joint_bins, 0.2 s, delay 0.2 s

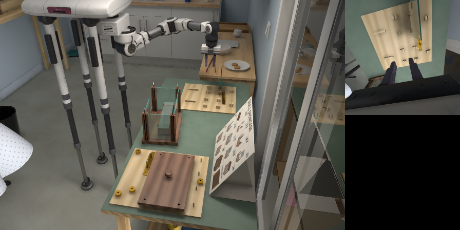R joints -56 99 80 98 79 98 45, 749 52 246, 0 -1 -100, 100 3 0, 34. Torso joints 648. Base. Camera 873 -1618 965, -18 82 -55, 98 20 -1

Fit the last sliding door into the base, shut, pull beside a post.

131 126 132 99 134 127 154 78 128 128 128 128
